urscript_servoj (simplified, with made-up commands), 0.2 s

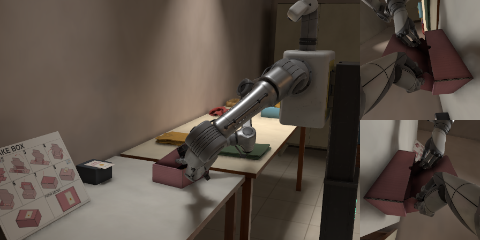R joints 59 44 -121 115 -50 -78 64, 518 -86 901, 90 -15 -41, 26 94 23, 0, tips 16 35 133, 24 48 134, 5 51 135, -11 53 133. L joints 34 56 -81 106 -80 -29 73, 546 102 898, 90 -13 -42, 1 97 -26, 0, tips 19 -49 130, 24 -62 134, 7 -62 134, -11 -62 132. Torso joints 800. Base. Camera -173 1750 1429, 39 -90 -19, -92 -40 2
right: servoj([1.0216, 0.7632, -2.1061, 2.0047, -0.8785, -1.3590, 1.1143])
right: rq_move(255)
right: set_thumb([0.016, 0.035, 0.133])
right: set_index([0.024, 0.048, 0.134])
right: set_middle([0.005, 0.051, 0.135])
right: set_ring([-0.011, 0.053, 0.133])
left: servoj([0.5959, 0.9741, -1.4163, 1.8430, -1.3889, -0.5112, 1.2699])
left: rq_move(255)
left: set_thumb([0.019, -0.049, 0.130])
left: set_index([0.024, -0.062, 0.134])
left: set_middle([0.007, -0.062, 0.134])
left: set_ring([-0.011, -0.062, 0.132])
set_torso([0.800])
set_base([0.000, 0.000, 0.0000])

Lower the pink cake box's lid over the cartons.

right: servoj([1.0182, 0.7576, -2.1070, 1.9988, -0.8797, -1.3631, 1.1072])
right: set_thumb([0.016, 0.035, 0.132])
right: set_index([0.023, 0.049, 0.134])
right: set_middle([0.005, 0.052, 0.135])
right: set_ring([-0.011, 0.054, 0.133])
left: servoj([0.5913, 0.9707, -1.4148, 1.8359, -1.4048, -0.5144, 1.2782])
left: set_thumb([0.022, -0.079, 0.111])
left: set_index([0.021, -0.040, 0.124])
left: set_middle([0.006, -0.054, 0.131])
left: set_ring([-0.011, -0.058, 0.131])
set_base([0.000, 0.000, -0.0001])
